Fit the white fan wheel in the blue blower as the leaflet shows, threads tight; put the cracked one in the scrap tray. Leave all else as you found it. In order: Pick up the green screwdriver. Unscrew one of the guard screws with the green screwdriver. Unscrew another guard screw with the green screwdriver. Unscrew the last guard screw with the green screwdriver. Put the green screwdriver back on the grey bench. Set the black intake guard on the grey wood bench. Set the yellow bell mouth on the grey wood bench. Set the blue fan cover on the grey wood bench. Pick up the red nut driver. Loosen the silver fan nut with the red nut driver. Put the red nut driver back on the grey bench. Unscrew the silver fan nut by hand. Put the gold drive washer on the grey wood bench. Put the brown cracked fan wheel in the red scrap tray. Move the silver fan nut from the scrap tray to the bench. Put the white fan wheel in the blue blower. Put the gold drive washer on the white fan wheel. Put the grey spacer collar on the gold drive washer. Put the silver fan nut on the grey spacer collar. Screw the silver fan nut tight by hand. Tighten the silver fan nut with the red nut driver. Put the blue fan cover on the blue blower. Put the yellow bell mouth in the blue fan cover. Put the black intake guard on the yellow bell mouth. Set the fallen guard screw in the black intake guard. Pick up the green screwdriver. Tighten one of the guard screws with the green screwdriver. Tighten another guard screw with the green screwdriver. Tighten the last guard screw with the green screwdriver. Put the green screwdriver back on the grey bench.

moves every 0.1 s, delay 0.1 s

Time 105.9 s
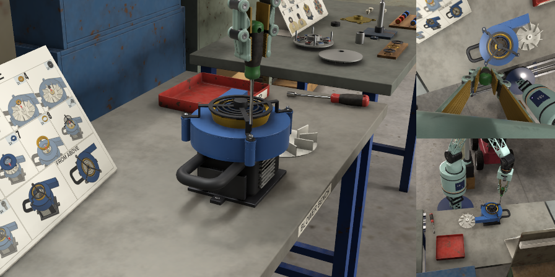C525 R519578505500600500586500550030e618431515

R500503501500542500500
R500506501500542500500
R500509500500534500500
R500505500500505500500
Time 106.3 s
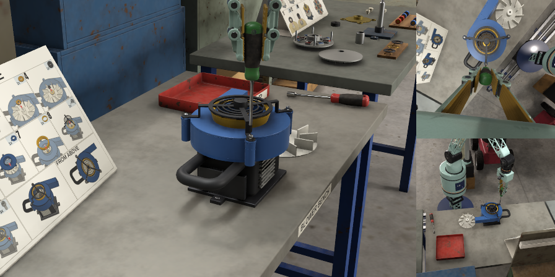C525 R519580505500600500600500492030e618431515

R500501499500474501500
R500500499500459501500
R500500499500457501500
R499500499500458500500
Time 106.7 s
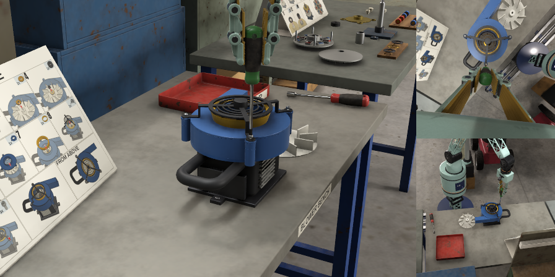C525 R519581505500600500599500511030e617431515

R500500500500458500500
R500500500499458501500
R501500500499458501500
R500500499500458500500
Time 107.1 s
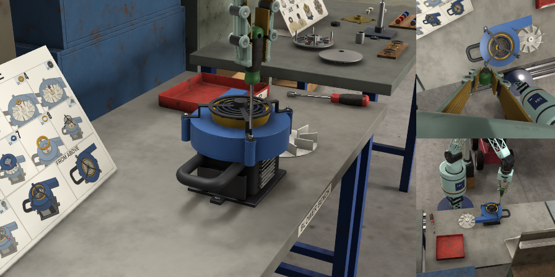C525 R519581505500600500574500567030e617431515

R500500499500458500500
R501500499500458500500
R501500500499458500500
R501500500499459500500
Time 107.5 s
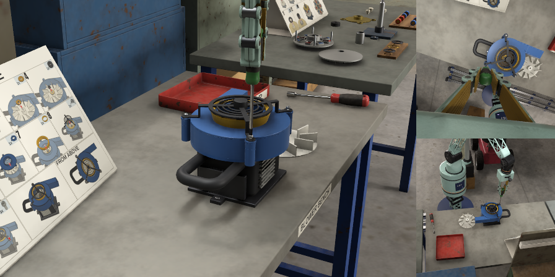C525 R519581504500600501522499598030e617431514

R500500500499459500500
R501500500500459500500
R501500500500458500500
R501500500500458500500
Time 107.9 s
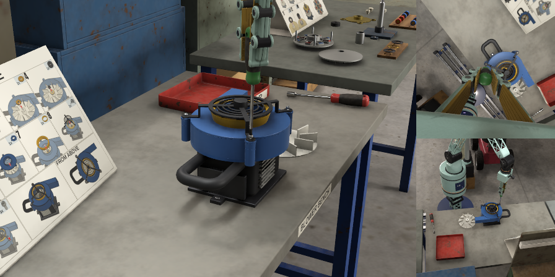C525 R520581505500600500463500593030e618431515

R500500501500458500500
R500500501500459500500
R500500501500458500500
R500500500500458500500
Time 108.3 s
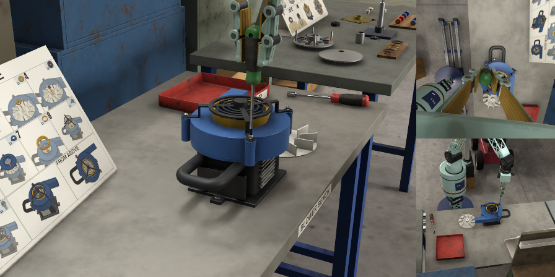C525 R520581505500600500416500554030e618431515

R500500500500458500500
R500500500500458500500
R500500501500458500500
R500500501500458500500
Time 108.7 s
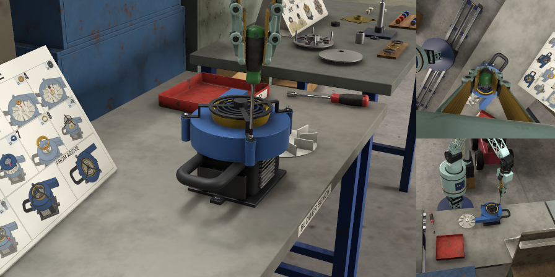C525 R520581505500600500400500496030e618431515

R500500501500459500500
R500499500501458500500
R500499500501458500500
R499500500500458500500
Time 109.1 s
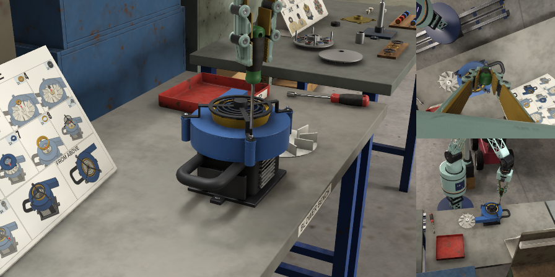C525 R520581505500600500420500440030e618431515

R499500501500458500500
R499500501500458500500
R500499500500463500500
R500500500500479500500
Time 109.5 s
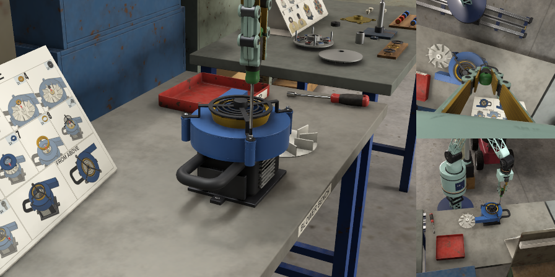C525 R519581505500600500470500405030e618431515

R500500500500493500500
hold
hold
R500496500500500500500
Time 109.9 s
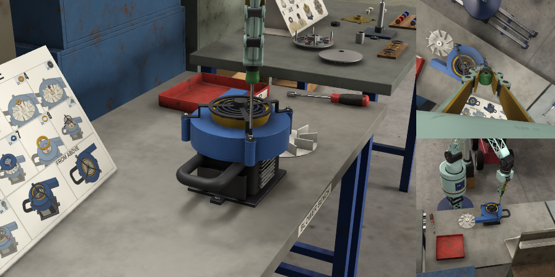C525 R519581505500600500489500401030e618431515

R500493500
R500490500
R500489500500502500500
R498486502500512500500
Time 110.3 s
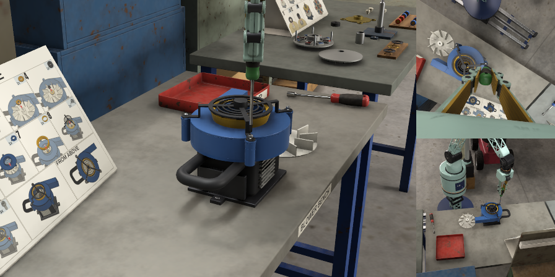C525 R519578505500600500489500401030e619430515

R495484504500523500500
R493487506500534500500
R493492507500540499500
R492497507500543500500
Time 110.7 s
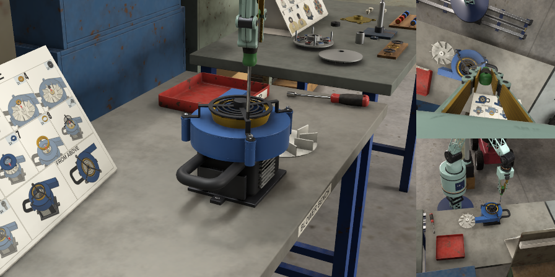C525 R518573507500600500460500408030e620430516

R492499507500543500500
R493500507500544500500
R492500508501543500500
R492500508501543501500
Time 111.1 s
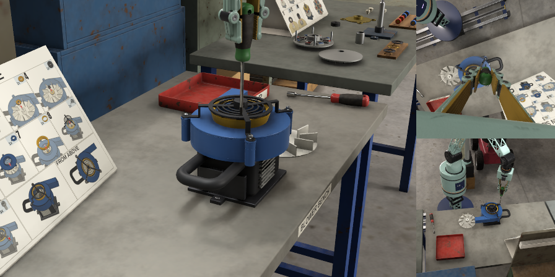C525 R515572510500600500413500450030e618431517

R492500507501543501500
R493500507500543501500
R492500507500543500500
R492500507500543500500
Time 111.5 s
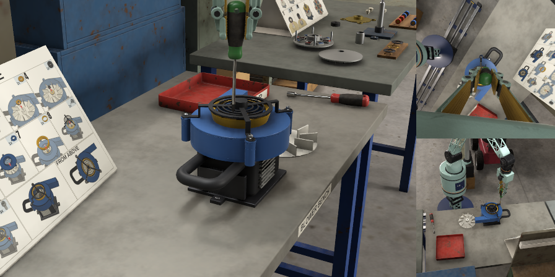C525 R512572513500600500401500511030e616432518

R492499507500543500500
R493499507500543501500
R492500507500544501500
R492500507500544500500
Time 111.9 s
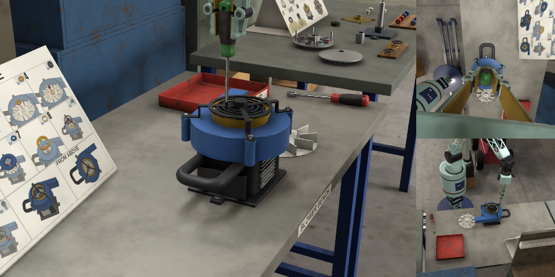C525 R508572516500600500426500567030e613433520

R492500507500543500500
R492500507501543500500
R492500507501543501500
R492500507500544501500
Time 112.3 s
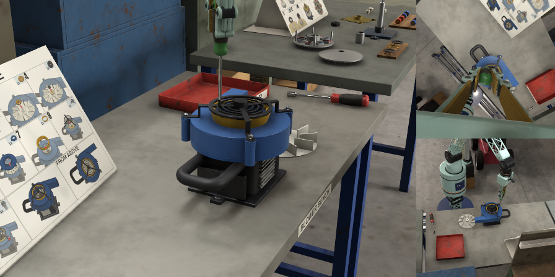C525 R505572519500600500480500598030e611434521

R493499507500541501500
R495499505500526500500
hold
R501500500500501500500
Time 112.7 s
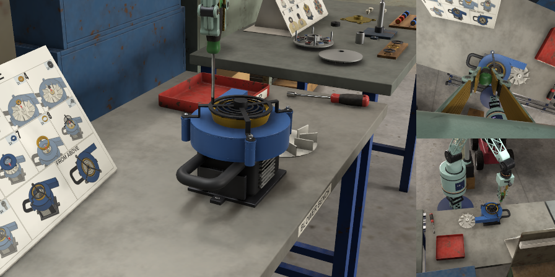C525 R502572522500600500534500594030e609436522

hold
R500500500500503500500
R497500503500518500500
R494501506500534500500
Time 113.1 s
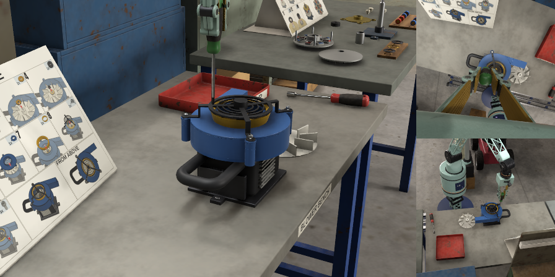C525 R502572522500600500536500593030e609435522

R492501507500542500500
R492500507500543500500
R492499507500543500500
R492499508500544501500
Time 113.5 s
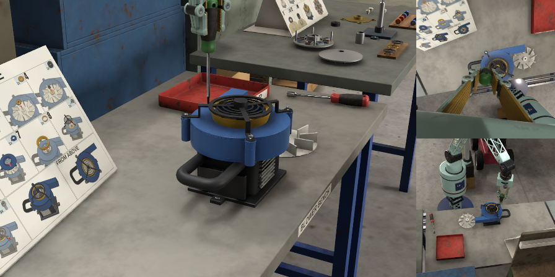C525 R500572524500600500579500561030e606437523

R492500508500544501500
R492500507500543501500
R492500507500543501500
R492500507500543500500
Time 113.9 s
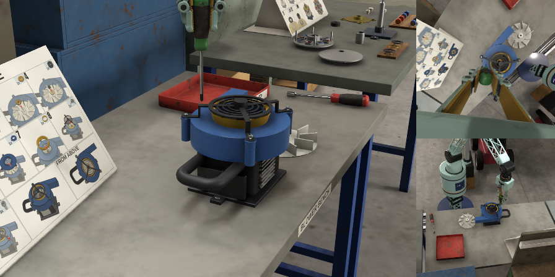C525 R496572528500600500600500502030e604438525

R493500507500543500500
R492500507500543500500
R493500507501544501500
R492500507501544501500
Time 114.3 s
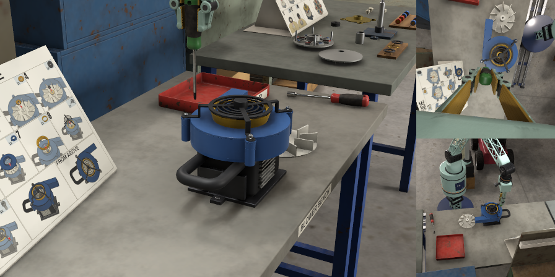C525 R493572531500600500582500442030e601440526

R492501507500543501500
R492503507500541500500
R495512505500530500500
R497519503500518500500
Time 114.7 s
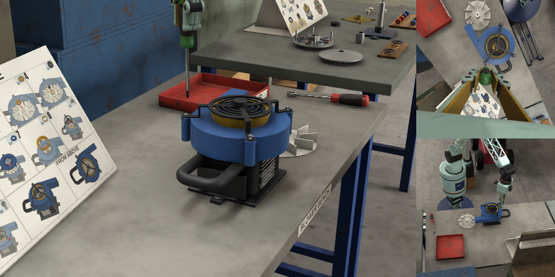C525 R490572534500600500532500405030e599442527

R499515501500507501500
R500505500500502501500
hold
hold
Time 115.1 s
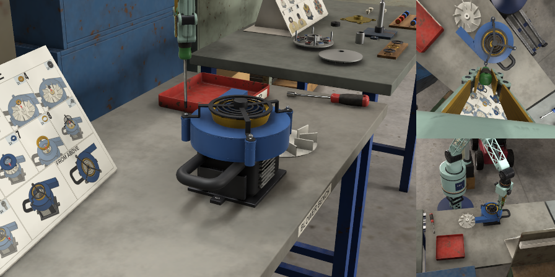C525 R489578534500600500516500401030e596444528

hold
hold
R500500500500501500500
hold
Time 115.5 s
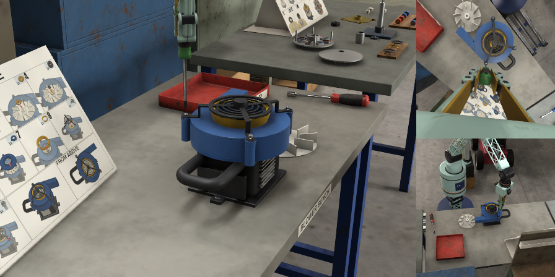C525 R489578534500600500516500401030e597443528

hold
R501504500500500499500
R501508501
R500509501
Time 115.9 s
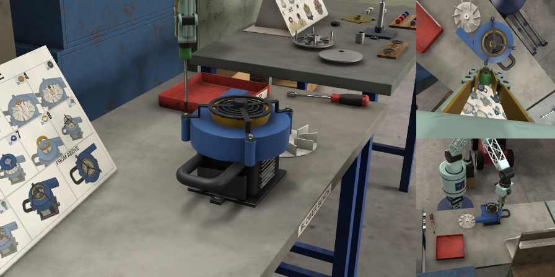C525 R490579534500600500515500401030e596444528

R500506500
R500505500
R500505500500497500500
R500503500500483500500
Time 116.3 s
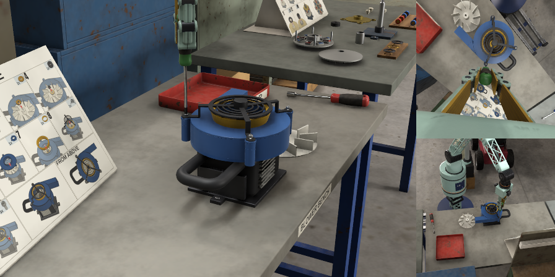C525 R489581534500600500516500401030e595444528

R500503500501467500500
R500503499501459500500
R500503500500457500500
R499503500500457499500
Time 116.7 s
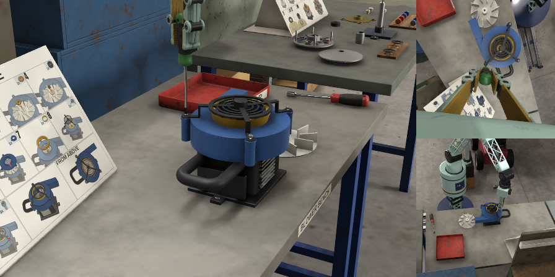C525 R489581534500600500558500419030e595444528

R500503500500457499500
R500503499500457500500
R501502499500457500500
R500502499500457500500
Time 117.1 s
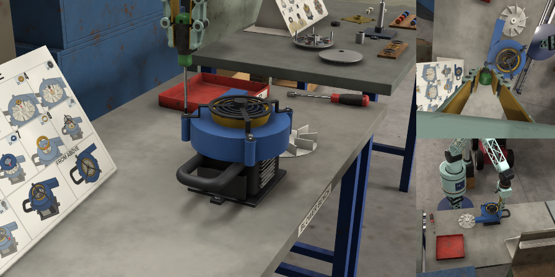C525 R489582534500600500595500468030e595445528

R500502499500457499500
R500502499500457499500
R500502499499457499500
R501502499499457499500
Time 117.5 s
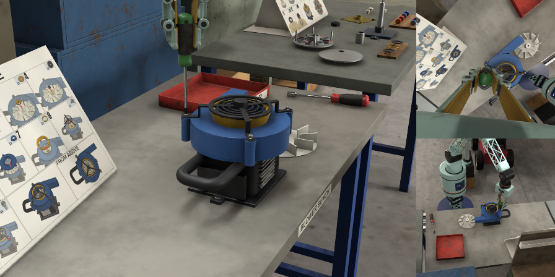C525 R489582534500600501596500530030e595444528

R501502500499458499500
R501502500500457499500
R501502500500457499500
R501502500500457499500
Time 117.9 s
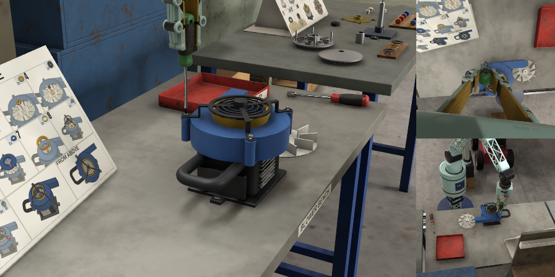C525 R489582534500600500560500580030e595444528

R501502500500458499500
R501502500500457499500
R501502500500457499500
R501502500500457499500
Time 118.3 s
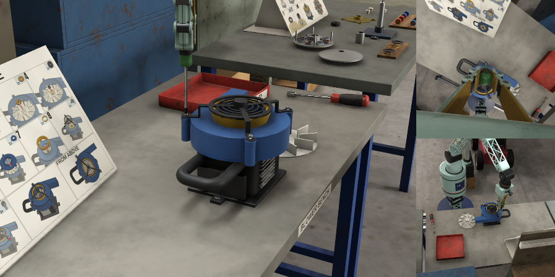C525 R490582534500600500503500600030e595444528

R501502500500457499500
R501502500499457499500
R501502500499457499500
R501503500500458499500
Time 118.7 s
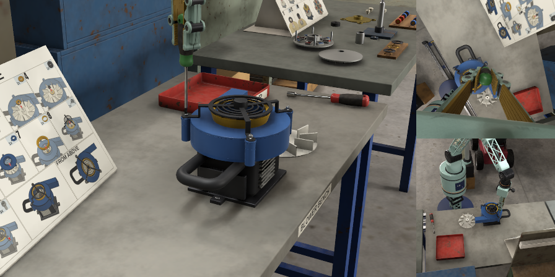C525 R490582534499600500444499583030e596444527

R501503500500457499500
R501503500500457499500
R500503501499457498500
R500503501499457498500
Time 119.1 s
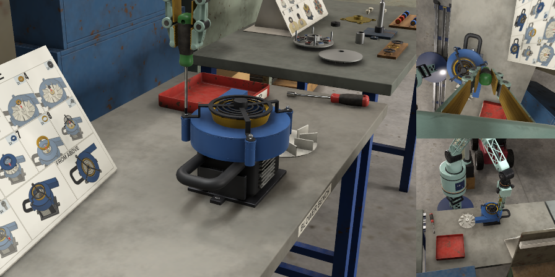C525 R490581534499600501406499535030e596444527

R501503501499458499500
R501503501500458499500
R501503500500457499500
R500503500500457498500
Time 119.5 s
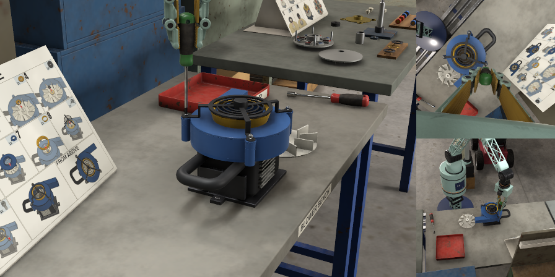C525 R490581534499600500403499474030e596444528

R500503501500457499500
R501503501500457499500
R500503501500457499500
R500503500501457499500
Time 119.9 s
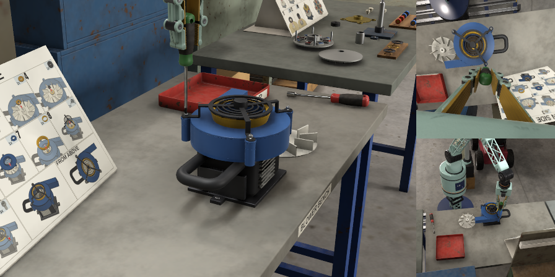C525 R490581534499600499437499422030e596444528

R500503500501464499500
R500503500501480499500
R500503501500494499500
hold
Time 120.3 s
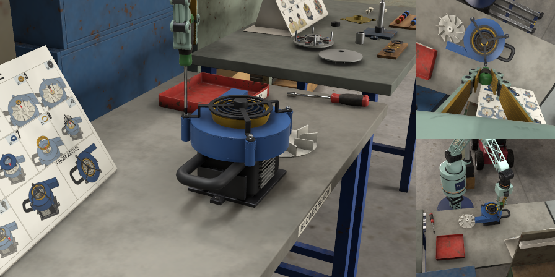C525 R490581534500600500473500404030e595444528

hold
R501497500
R501493500501503499500
R501492500501517499500
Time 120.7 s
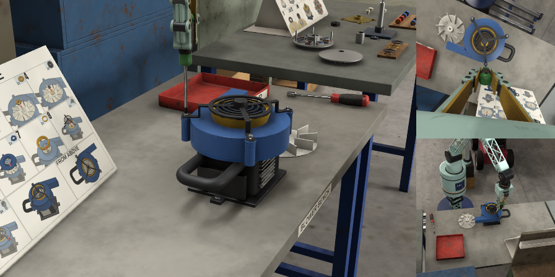C525 R490581534500600500473500404030e596444528

R500497499500532500500
R500500499500541500500
R501500500500542500500
R500499500500542500500
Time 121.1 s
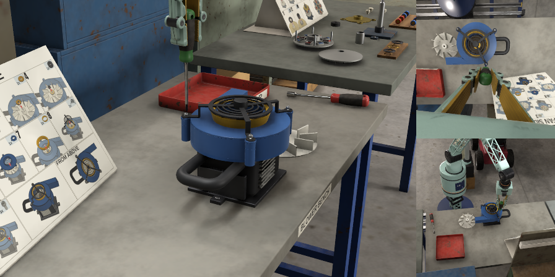C525 R490579534500600500433500426030e596444528

R500500500500541500500
R500500499500541500500
R501500499500542500500
R500499499500542500500
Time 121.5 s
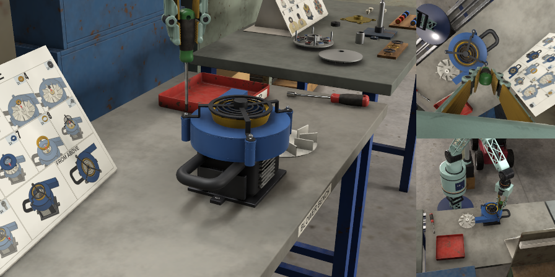C525 R490580534500600500403500478030e596444528

R500499499500542500500
R500500499500542500500
R500500499500542500500
R500500500500542500500
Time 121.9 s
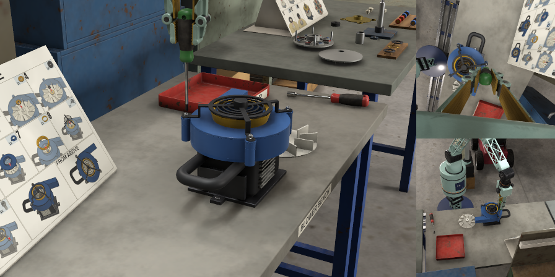C525 R490579534500600500408500538030e596444528

R499500500500542499500
R499500500500542499500
R499500500500542500500
R500500499501542500500
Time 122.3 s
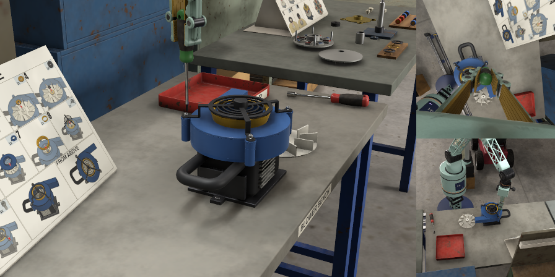C525 R490580534501600500447501585030e596444528

R500499499500542500500
R499500500500542500500
R499500501500542500500
R499500500500542500500
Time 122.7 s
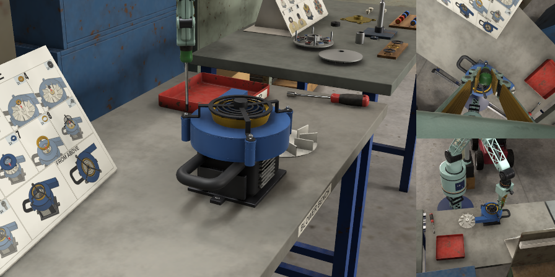C525 R490579534501600500505500600030e596444528

R500500500500542500500
R500499500500542500500
R499500500500541500500
R499500501501542500500
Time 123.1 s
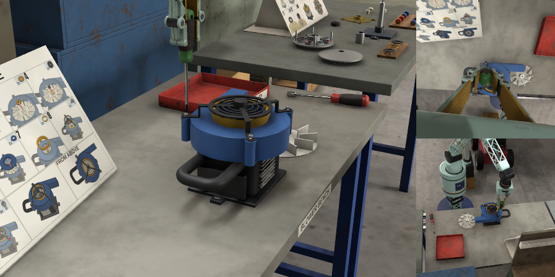C525 R489579534500600500562500579030e596444528

R499500501501542500500
R500499500500542500500
R500500500500542500500
R500500501500542500500
